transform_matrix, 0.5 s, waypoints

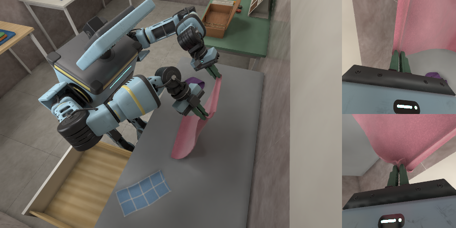R 611 -64 1213, 66 8 -75, 24 92 31, 6. L 580 164 1209, 65 9 -76, -75 -10 -65, 5. Base. Camera 705 -457 1792, -30 49 -82, 88 47 -4
right matrix: -0.713 0.237 0.660 0.611 0.383 0.920 0.084 -0.064 -0.587 0.312 -0.747 1.213; gripper: 0.006
left matrix: 0.136 -0.749 0.649 0.580 -0.991 -0.103 0.088 0.164 0.001 -0.655 -0.756 1.209; gripper: 0.005
base: 0.000 0.000 0.000

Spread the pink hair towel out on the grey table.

right matrix: -0.570 0.071 0.818 0.644 0.273 0.956 0.107 -0.063 -0.775 0.285 -0.565 1.315; gripper: 0.005
left matrix: 0.149 -0.571 0.807 0.613 -0.989 -0.080 0.126 0.174 -0.007 -0.817 -0.577 1.311; gripper: 0.004
